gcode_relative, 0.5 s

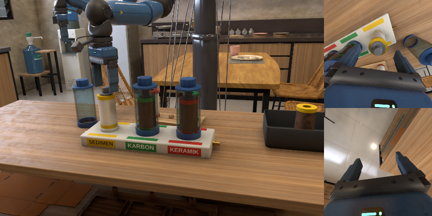R 620 -150 294, 0 0 -100, 0 100 0, 94. L 564 526 192, 0 0 -100, 28 -96 0, 94. Base. Camera 732 1419 409, -35 -88 -32, -92 39 -4

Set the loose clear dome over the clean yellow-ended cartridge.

T2 G91 G1 X13.1 Y-46.0 Z27.6 A-0.2 B0.0 C-4.9 S94.0
